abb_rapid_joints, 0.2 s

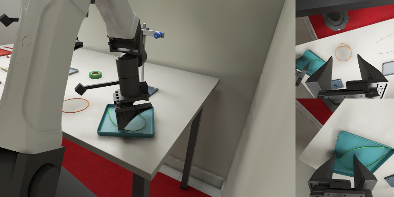R joints 22 31 103 44 96 62, 389 -144 32, 7 -9 -99, 65 76 -2, 53. L joints 33 24 82 77 90 31, 322 104 170, -5 3 -100, 2 100 3, 75. Camera 33 -506 373, 72 53 -46, 61 -79 5
T_ROB_R: MoveAbsJ [22.3,31.1,102.5,44.4,96.4,62.3], vmax, fine, tool0;
T_ROB_R: g_MoveTo 53.1;
T_ROB_L: MoveAbsJ [32.6,23.7,82.4,77.3,89.7,31.4], vmax, fine, tool0;
T_ROB_L: g_MoveTo 75.0;

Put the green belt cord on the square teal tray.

T_ROB_R: MoveAbsJ [22.3,27.5,98.8,51.6,96.4,62.4], vmax, fine, tool0;
T_ROB_R: g_MoveTo 73.3;
